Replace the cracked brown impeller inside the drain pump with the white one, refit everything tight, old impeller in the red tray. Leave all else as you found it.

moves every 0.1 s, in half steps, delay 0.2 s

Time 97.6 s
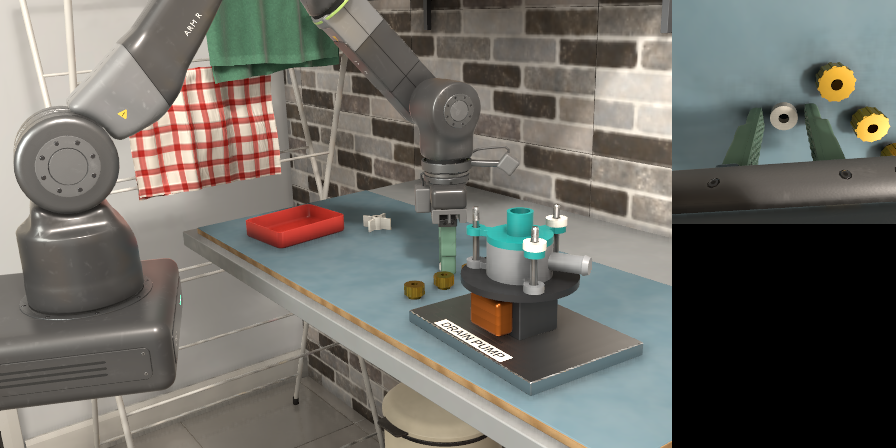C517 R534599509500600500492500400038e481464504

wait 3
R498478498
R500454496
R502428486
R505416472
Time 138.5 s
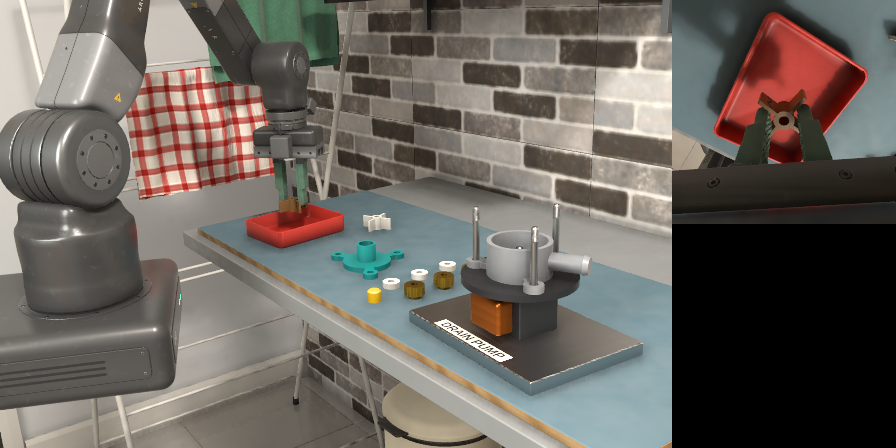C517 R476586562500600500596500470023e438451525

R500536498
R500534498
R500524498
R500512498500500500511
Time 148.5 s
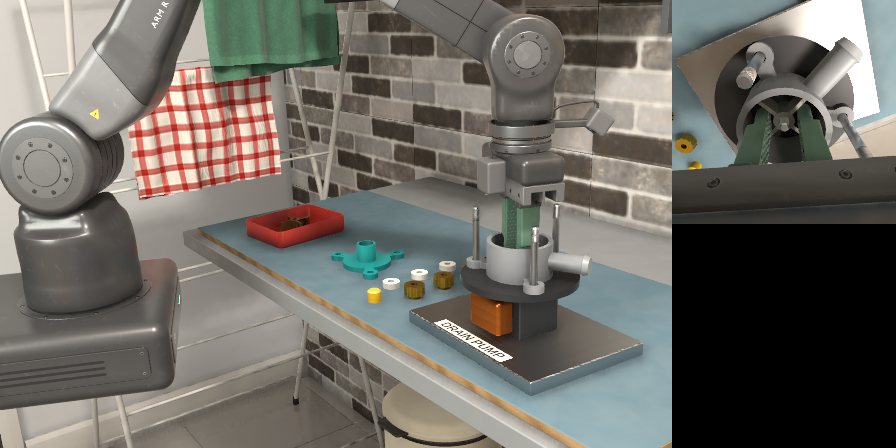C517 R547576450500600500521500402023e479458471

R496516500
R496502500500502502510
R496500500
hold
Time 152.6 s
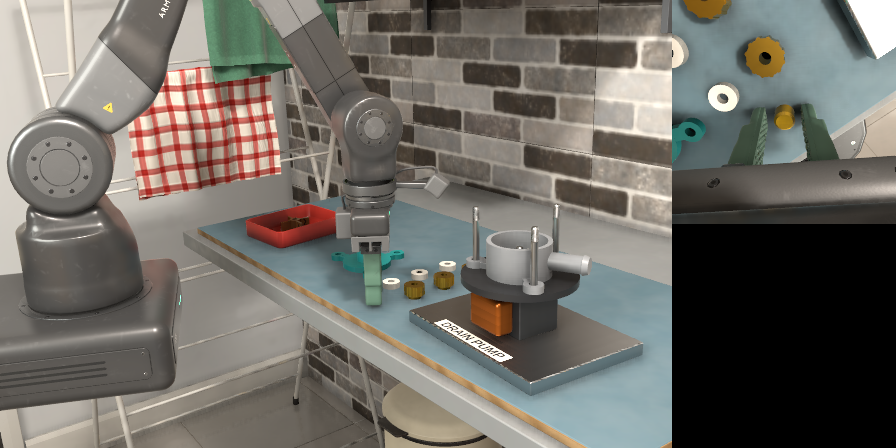C517 R506598483500600500493500400030e472454491

hold
hold
hold
hold
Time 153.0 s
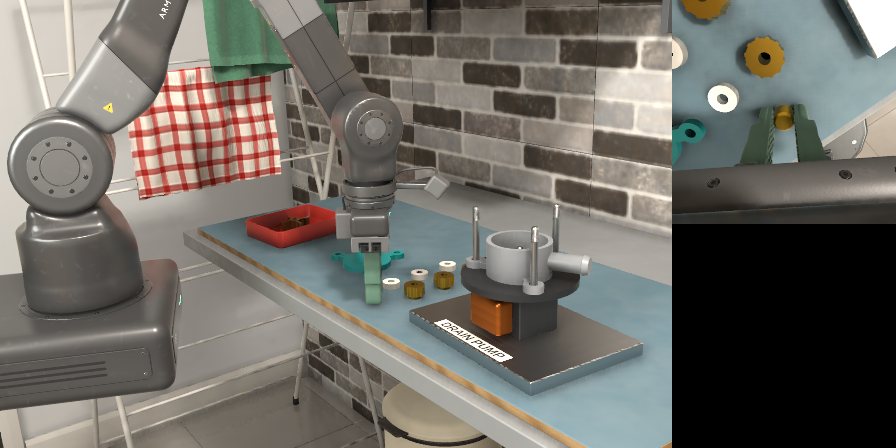C517 R506598483499600500492500400017e472454491

hold
R500480498
R500456498
R506430494
R514416488
R529414473
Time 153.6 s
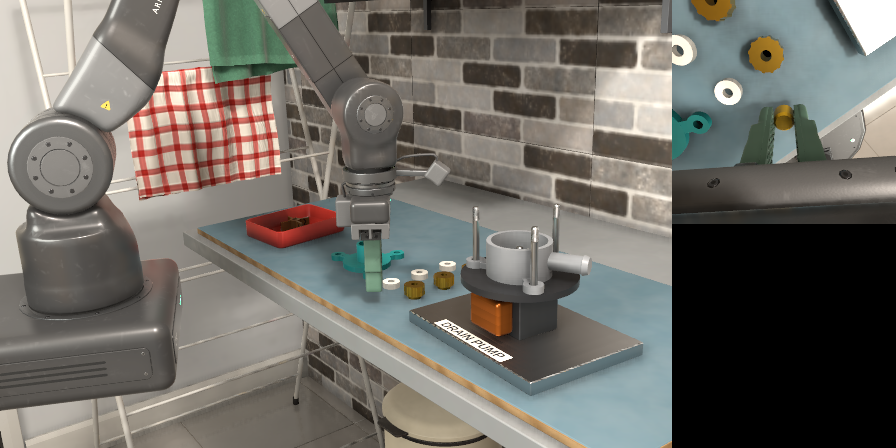C517 R506592483500600500492500400017e468452490

R545418461
R555422455
R557424454
R557426452
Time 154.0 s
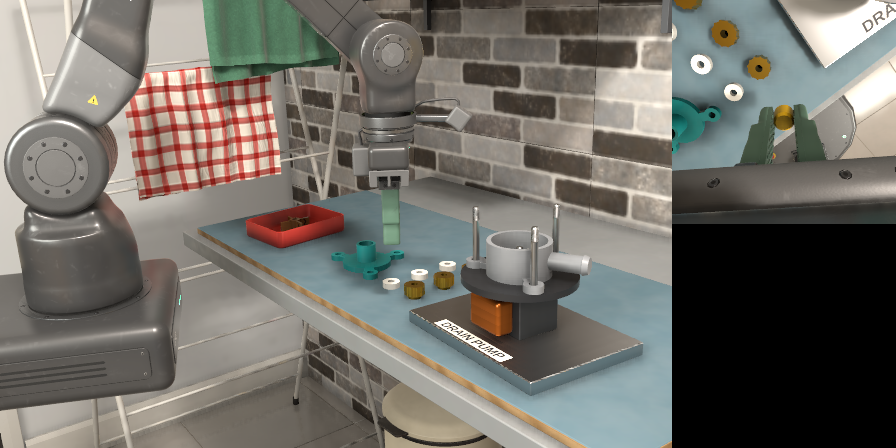C517 R514574476500600501492500400017e456445484

R559432450
R565446446
R572462442
R576480436
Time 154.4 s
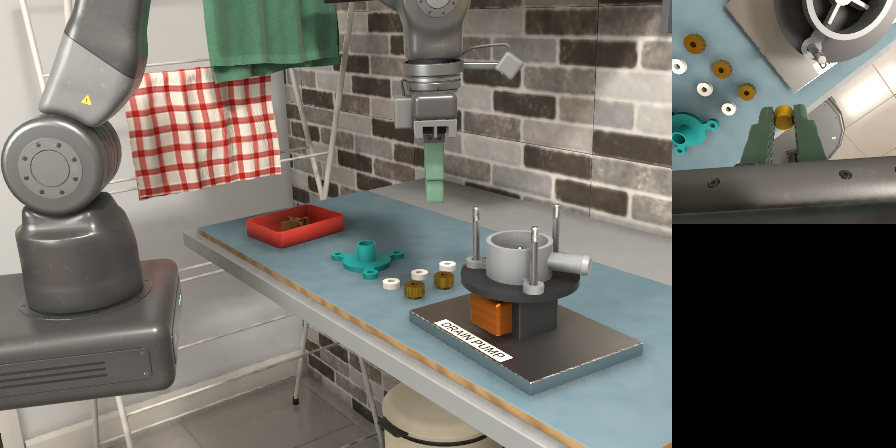C517 R527559466499600500492500400017e454444479

R574494438
R559518450
R539540467
R520554483
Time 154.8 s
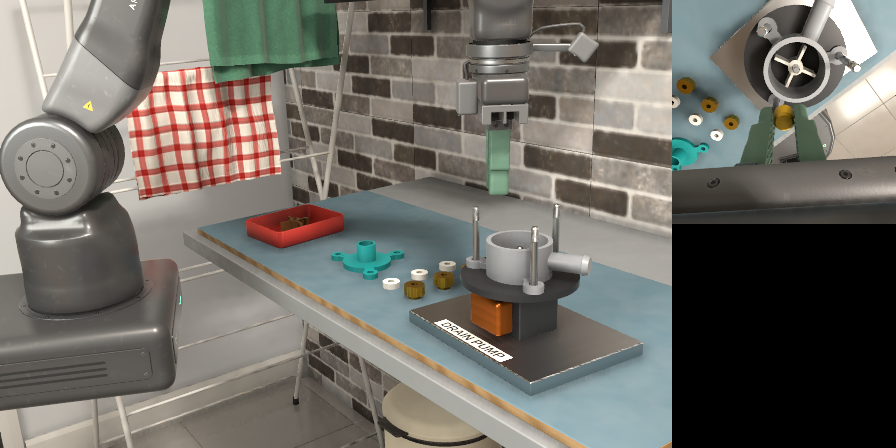C517 R543556453499600501492500400017e465449474

R504556496
R498542502
R496524502
hold
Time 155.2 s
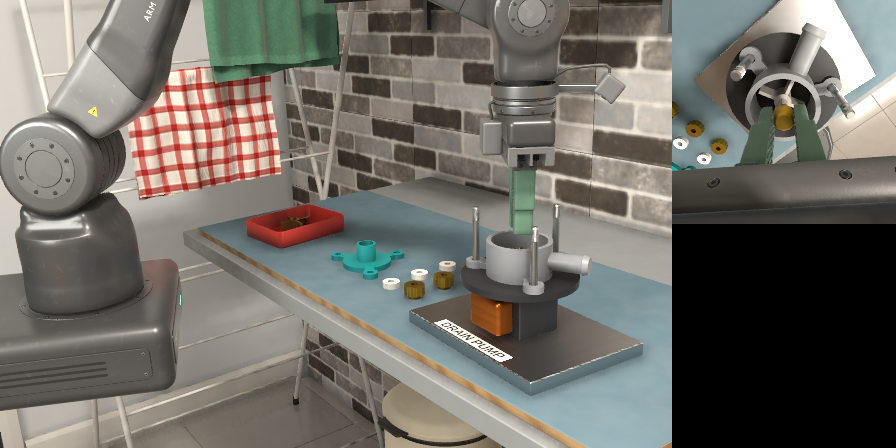C517 R547568450499600500492500400017e474455472

hold
hold
R498502502
R498506502
R496508500
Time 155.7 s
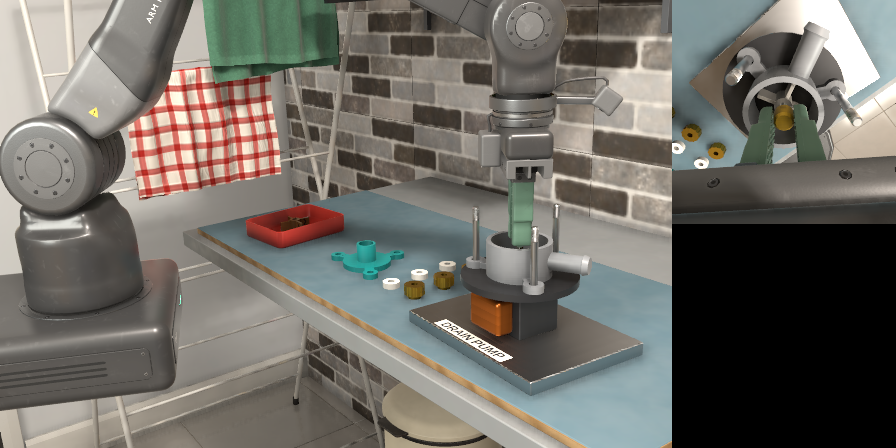C517 R547569450500600500492500400017e475456472

R496510500
R498518500
R498524502
R498526500
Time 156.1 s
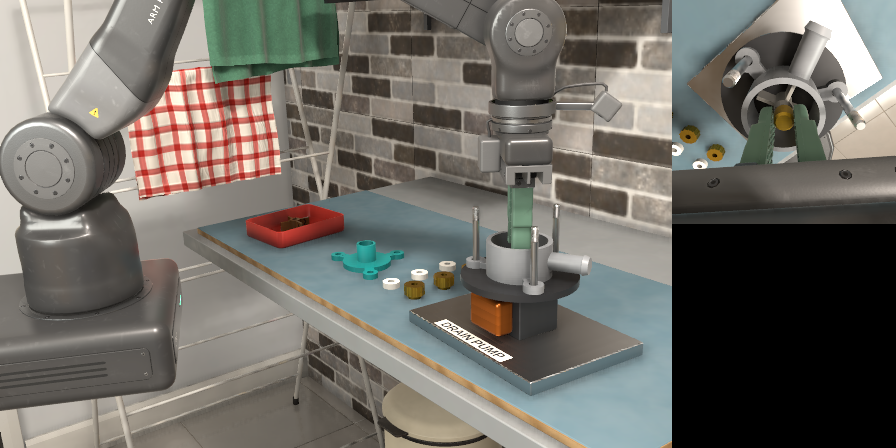C517 R546571450500600500492500400017e476456471

R498530500
R498532500
hold
hold
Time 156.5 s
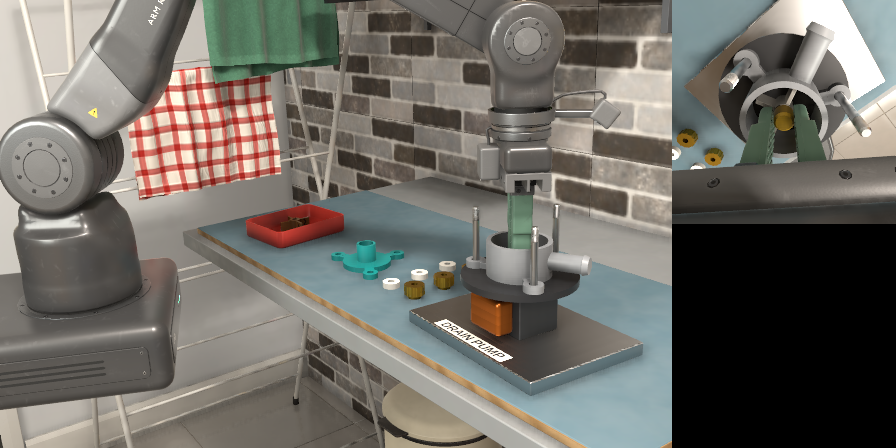C517 R547573450500600500492500400017e478457471

hold
R498518500
R498510500
R498502500
R498496500500500500500
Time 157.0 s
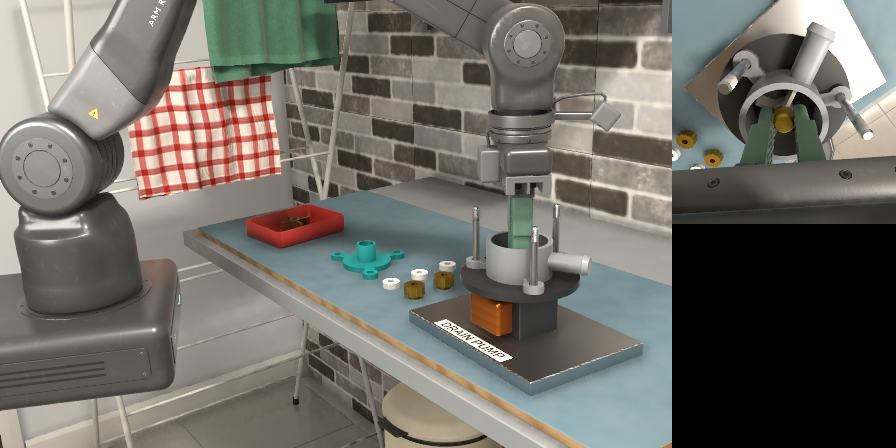C517 R547574450500600500492500400017e478457471

R498494500
hold
hold
R498494500500500500513
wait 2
